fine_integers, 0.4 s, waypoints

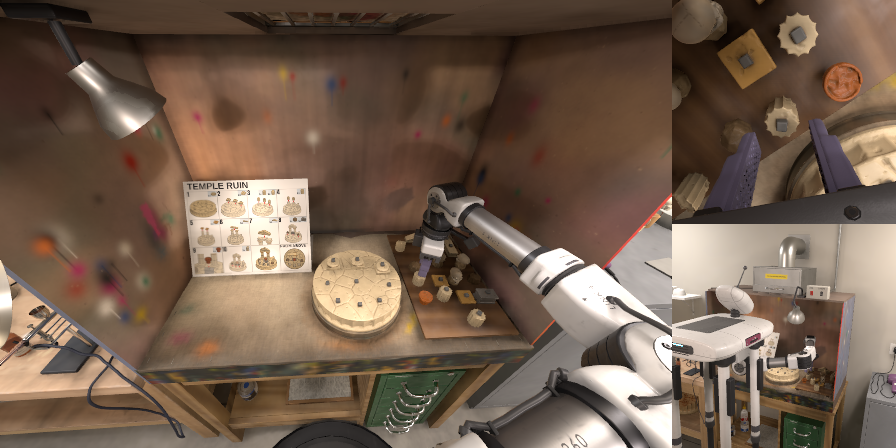R 689 -269 957, 0 0 -100, -92 40 0, 41. Base. Head -2 36. Camera 257 -3 1433, 80 -3 -59, -4 -100 0
68892,-26920,95692,-17245,26256,56,4134,0,0,0,-389,6365

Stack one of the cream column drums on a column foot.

69070,-26950,91437,-16920,26440,46,4134,0,1,0,-389,6365
